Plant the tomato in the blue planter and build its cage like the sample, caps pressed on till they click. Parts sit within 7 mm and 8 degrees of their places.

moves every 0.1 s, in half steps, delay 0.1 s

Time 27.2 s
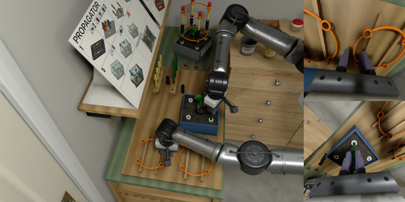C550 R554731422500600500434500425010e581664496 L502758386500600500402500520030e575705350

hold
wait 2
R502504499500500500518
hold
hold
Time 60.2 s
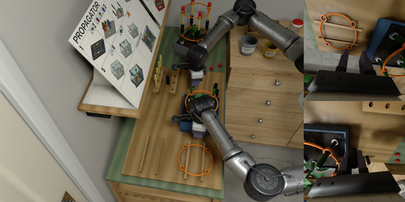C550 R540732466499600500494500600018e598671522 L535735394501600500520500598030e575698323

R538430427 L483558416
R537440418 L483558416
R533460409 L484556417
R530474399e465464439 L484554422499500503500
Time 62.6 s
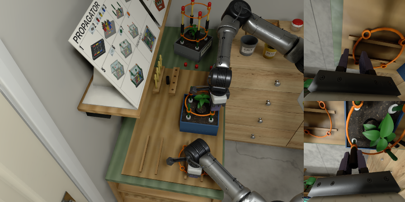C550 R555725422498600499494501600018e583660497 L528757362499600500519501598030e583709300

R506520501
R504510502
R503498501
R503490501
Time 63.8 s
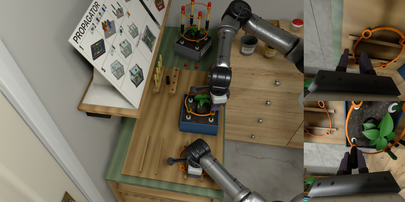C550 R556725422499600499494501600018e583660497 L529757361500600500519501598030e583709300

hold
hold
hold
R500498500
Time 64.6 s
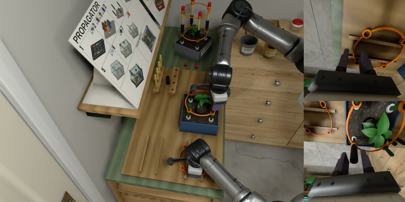C550 R556720422499600499493501600034e583659497 L529757361500600500519501598030e583709300

R515458538500486500500e531482537
R528474565500476500500
R536496584500472500500
R535518590502470499500
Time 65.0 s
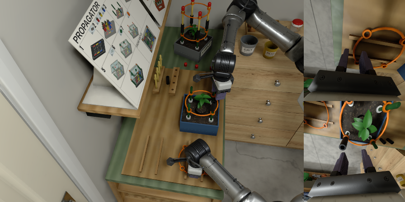C550 R560712432499600499481501598038e590656505 L529757361500600500519501598030e583709300

R531540587502468499500
R525554582502466499500e549544568
R519566573502466499500e545546557
R515574567500466500500e539552549
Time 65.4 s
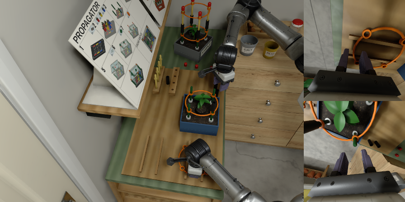C550 R566722450500600500457500590038e601665522 L529757361500600500519501598030e583709300

R511580560500466500500e536552544
R507582558500466500500e533550536
R506584556502466499500e533544531
R505580552502470499500
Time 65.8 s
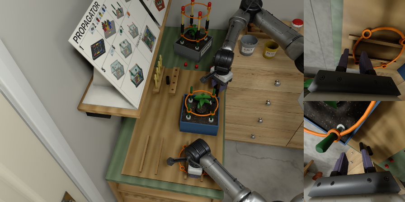C550 R568739464500600499436501577038e609676532 L529757361500600500519501598030e583709300

R504560538501478502500
R502538525501486502500
R500518512
R499506503500498500500
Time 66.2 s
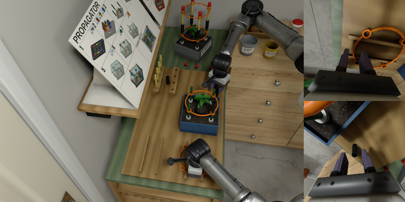C550 R569751471500600500425500566038e614683536 L529757361500600500519501598030e583709300

R500500500
hold
R500500500
R499512498
R501524497
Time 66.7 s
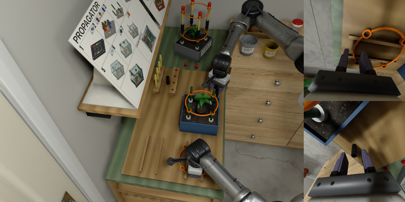C550 R569751471500600500425500566038e614683536 L529757361500600500519501598030e583709300

R502538499
R502544499
R500540500
R500530500
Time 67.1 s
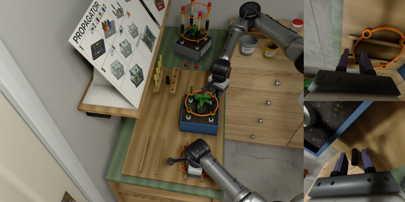C550 R569760471500600500425500566038e612686535 L529757361500600499519501598030e583709300

R500518500
hold
hold
R500498500500502500462
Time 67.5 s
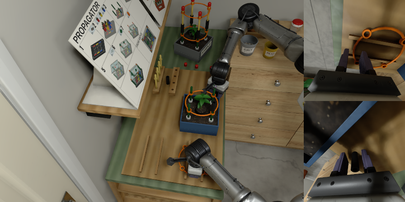C550 R569763471500600500425500566038e611687535 L529757361500600499519501598030e583709300

hold
hold
hold
hold
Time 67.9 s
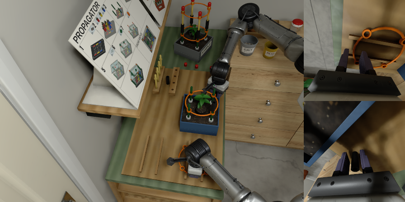C550 R569763471500600500425500566026e611687535 L529757361500600500519501598030e583709300

hold
hold
hold
R500498500
R497484499e499486498
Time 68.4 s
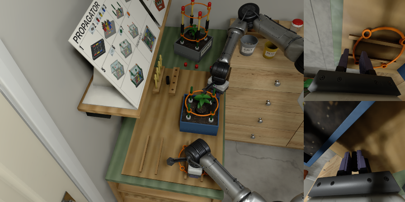C550 R569763471500600500425500566017e611687535 L529757361500600500519501598030e583709300

R493464497500504500500
R482436490500510500500
R470416484500514500500
R461406478500514500500
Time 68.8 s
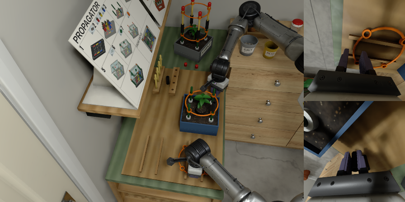C550 R567752469500600500429500570017e611682534 L529757361500600500519501598030e583709300

R456408474499516498500e475456476
R453412469500516500500e469450468
R450414464500514500500
R447420456500514500500
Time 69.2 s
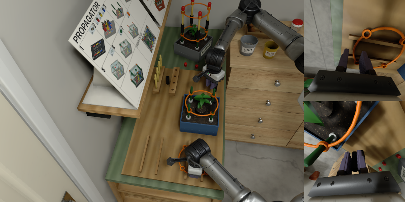C550 R558735464500600500436500577017e606674529 L529757361500600499519501598030e583709300

R444426448500514500500
R442436440500516500500
R441450431500518500500
R441466424500522500500e444468422
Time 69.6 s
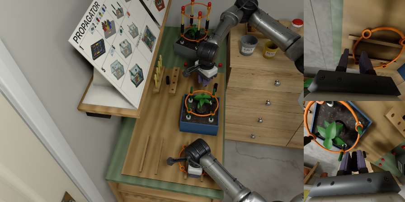C550 R545717451500600500447500585017e593664514 L529757361500600499519501598030e583709300

R439478418500524500500e444474415
R440488415499524503500e447484413
R445496419499522503500e454494415
R457498438500516500500e465500432
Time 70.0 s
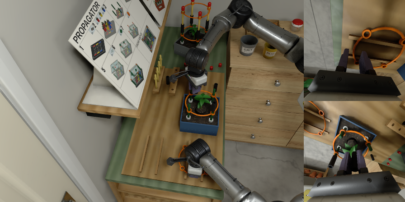C550 R533713436501600500460500592017e584660500 L529757361500600499519501598030e583709300

R471500459500508500500e479498454
R486500483e491500479
R497500495
hold
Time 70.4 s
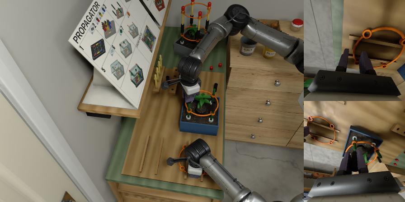C550 R526712426500600500468500595017e579660488 L529757361500600499519501598030e583709300

R500500500500502500500
hold
R501500502500500500500
R501502502
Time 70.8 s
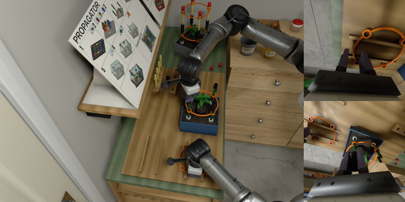C550 R526712426500600500468500595017e578660488 L529757361500600499519501598030e583709300

R500512500
R500522500
R500526500
R500524500
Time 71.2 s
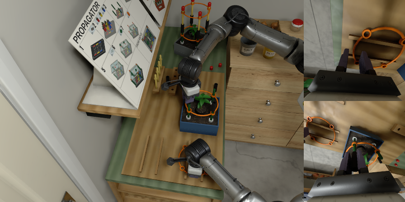C550 R526715426500600500468500595017e578661489 L529757361500600500519501598030e583709300

R500526500
R501530502
R501534502
R503542501
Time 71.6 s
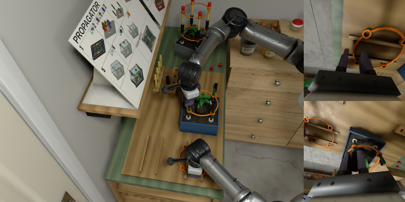C550 R526720426500600500468500595017e577664489 L529757361500600500519501598030e583709300

R503542501e494514499
R503536501e497508499
R504530502
R506528501
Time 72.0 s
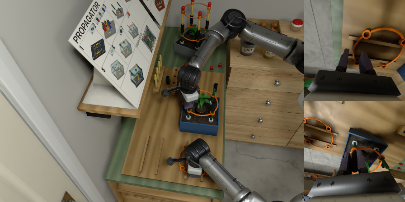C550 R526724426500600500468500595017e577665489 L528757362499600500519501598030e583709300

R506520501
R506510501
R503500501
R501492502
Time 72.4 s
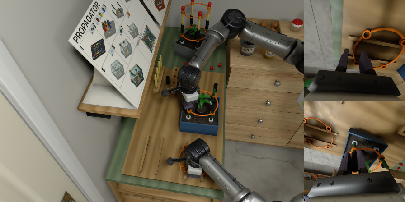C550 R526724426500600500468500595017e577665489 L529757361500600500519501598030e583709300

R500490500
hold
hold
hold
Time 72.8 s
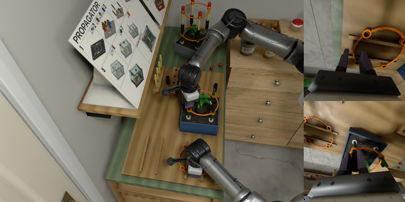C550 R526723426500600500468500595017e577665489 L529757361500600500519501598030e583709300

R500504500
R500510500500500500517
hold
hold
